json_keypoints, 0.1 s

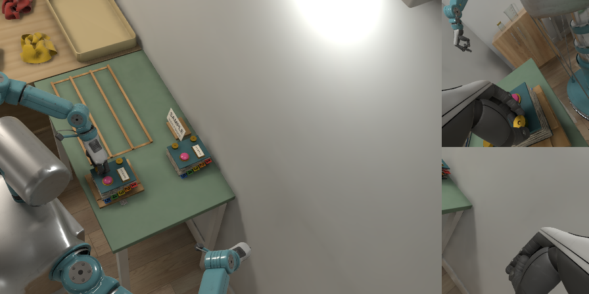R 469 -414 174, 1 0 -100, 100 -9 1, 0, tips 21 44 80, 18 48 125, 6 43 74. L 389 186 84, 1 1 -100, 1 100 1, 17, tips 16 -31 124, 25 -63 125, 6 -62 125. Base. Camera -103 -664 1665, 47 33 -82, 70 -70 12
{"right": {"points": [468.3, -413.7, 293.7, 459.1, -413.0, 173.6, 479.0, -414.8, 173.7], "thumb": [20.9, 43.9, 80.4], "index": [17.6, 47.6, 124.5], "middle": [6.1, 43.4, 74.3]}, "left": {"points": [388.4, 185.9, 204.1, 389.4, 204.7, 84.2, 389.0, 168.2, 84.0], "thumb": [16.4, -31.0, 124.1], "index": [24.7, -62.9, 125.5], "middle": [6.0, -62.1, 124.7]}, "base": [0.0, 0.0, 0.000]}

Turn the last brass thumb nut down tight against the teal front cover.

{"right": {"points": [468.6, -414.0, 293.4, 459.4, -413.2, 173.3, 479.3, -415.0, 173.4], "thumb": [21.0, 43.7, 80.1], "index": [17.1, 47.0, 124.0], "middle": [6.1, 43.3, 74.9]}, "left": {"points": [387.5, 183.9, 203.1, 392.9, 194.5, 83.2, 382.9, 175.4, 83.0], "thumb": [15.4, -46.0, 120.1], "index": [23.0, -55.3, 123.3], "middle": [6.5, -55.9, 122.4]}, "base": [0.1, 0.1, 0.000]}
